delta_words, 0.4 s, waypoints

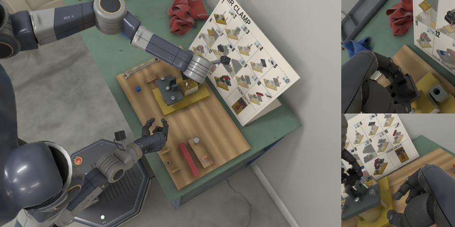R -62 910 334, 9 47 88, 100 0 -10, 10, tips 15 29 124, 15 64 125, 6 43 74, -10 40 66, -21 39 59. L 54 919 537, 1 100 0, 25 0 -97, 39, tips 14 -20 124, 24 -73 126, 6 -73 126, -10 -43 56, -22 -41 51. Base. Camera 1049, -2 93 37, 100 2 0

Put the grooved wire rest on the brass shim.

R right 0 tipaway 0 open 1t500501500i500500500m500500500r500500499l500500500 L right 4 down 3 near 23 ccw 10 close 15t502479495i499510497m500511496r500501500l501500501 B500500500
